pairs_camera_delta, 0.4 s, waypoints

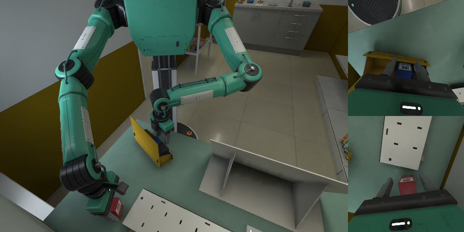R -184 295 569, 25 73 64, -5 67 -74, 76. L -51 98 782, 0 75 66, 63 51 -58, 53. Base. Camera 672, -1 -74 -67

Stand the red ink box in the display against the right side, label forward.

R: position x=+0 y=+0 z=+0 | L: position x=+2 y=-17 z=-13 grip=+3 | base forward=+0 left=+0 turn_left=+0.0
